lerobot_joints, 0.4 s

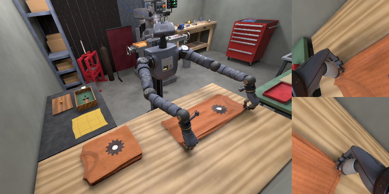R joints 68 22 -47 41 47 -72 9, 727 -280 828, -24 -1 -97, 97 1 -24, 0, tips 15 37 125, 22 52 126, 1 51 125, -13 47 121, -28 49 109. L joints 69 27 -54 43 54 -70 10, 721 312 829, -23 0 -97, -97 -1 23, 0, tips 15 -37 125, 21 -52 126, 4 -53 126, -13 -47 122, -28 -49 110. Torso joints 635. Base. Camera 1058 -684 1576, -73 33 -59, 47 87 -10
{"right_j1.pos": 67.5, "right_j2.pos": 21.6, "right_j3.pos": -46.6, "right_j4.pos": 41.2, "right_j5.pos": 46.6, "right_j6.pos": -71.9, "right_j7.pos": 9.3, "right_grip.pos": 0, "right_thumb_x.pos": 15.2, "right_thumb_y.pos": 36.7, "right_thumb_z.pos": 124.8, "right_index_x.pos": 21.8, "right_index_y.pos": 51.6, "right_index_z.pos": 126.0, "right_middle_x.pos": 1.4, "right_middle_y.pos": 51.3, "right_middle_z.pos": 125.3, "right_ring_x.pos": -12.9, "right_ring_y.pos": 47.4, "right_ring_z.pos": 121.2, "right_little_x.pos": -27.9, "right_little_y.pos": 48.7, "right_little_z.pos": 109.1, "left_j1.pos": 69.1, "left_j2.pos": 26.9, "left_j3.pos": -54.4, "left_j4.pos": 43.0, "left_j5.pos": 54.4, "left_j6.pos": -69.5, "left_j7.pos": 10.5, "left_grip.pos": 0, "left_thumb_x.pos": 15.3, "left_thumb_y.pos": -37.5, "left_thumb_z.pos": 124.6, "left_index_x.pos": 21.0, "left_index_y.pos": -52.4, "left_index_z.pos": 126.2, "left_middle_x.pos": 4.1, "left_middle_y.pos": -52.7, "left_middle_z.pos": 125.8, "left_ring_x.pos": -12.7, "left_ring_y.pos": -47.3, "left_ring_z.pos": 122.0, "left_little_x.pos": -28.0, "left_little_y.pos": -49.3, "left_little_z.pos": 109.5, "t1.pos": 635.5, "forward.pos": 0.0, "left.pos": 0.0, "turn_left.pos": 0.0}

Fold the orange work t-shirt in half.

{"right_j1.pos": 67.5, "right_j2.pos": 21.6, "right_j3.pos": -46.6, "right_j4.pos": 41.3, "right_j5.pos": 46.6, "right_j6.pos": -71.9, "right_j7.pos": 9.3, "right_grip.pos": 38, "right_thumb_x.pos": 15.4, "right_thumb_y.pos": 16.6, "right_thumb_z.pos": 124.4, "right_index_x.pos": 20.6, "right_index_y.pos": 75.9, "right_index_z.pos": 125.2, "right_middle_x.pos": 3.4, "right_middle_y.pos": 72.1, "right_middle_z.pos": 125.1, "right_ring_x.pos": -13.2, "right_ring_y.pos": 72.6, "right_ring_z.pos": 122.3, "right_little_x.pos": -28.1, "right_little_y.pos": 76.2, "right_little_z.pos": 109.3, "left_j1.pos": 69.1, "left_j2.pos": 26.9, "left_j3.pos": -54.4, "left_j4.pos": 43.0, "left_j5.pos": 54.4, "left_j6.pos": -69.5, "left_j7.pos": 10.5, "left_grip.pos": 41, "left_thumb_x.pos": 14.6, "left_thumb_y.pos": -16.5, "left_thumb_z.pos": 124.2, "left_index_x.pos": 21.4, "left_index_y.pos": -75.5, "left_index_z.pos": 125.3, "left_middle_x.pos": 3.7, "left_middle_y.pos": -76.7, "left_middle_z.pos": 125.7, "left_ring_x.pos": -13.7, "left_ring_y.pos": -74.0, "left_ring_z.pos": 121.9, "left_little_x.pos": -27.6, "left_little_y.pos": -77.9, "left_little_z.pos": 109.8, "t1.pos": 635.5, "forward.pos": 0.0, "left.pos": 0.0, "turn_left.pos": 0.0}
